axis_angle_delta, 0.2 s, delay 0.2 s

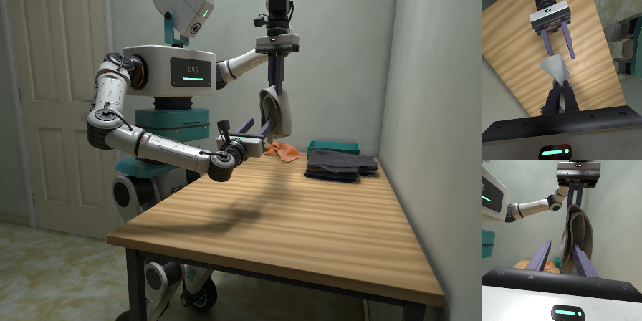R 457 -22 1017, -16 93 34, 98 17 0, 54. L 470 40 1112, 0 0 -100, -100 0 0, 11. Base. Camera 997 -857 1120, -58 79 -22, 80 59 2

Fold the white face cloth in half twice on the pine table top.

right position: -0.1 0.3 -1.5; rotation: 0.99 0.15 0.00 3.0
left position: 0.0 0.0 0.0; rotation: -0.17 -0.26 -0.95 0.1; gripper: 0.7
base: 0.0 0.0 0.0
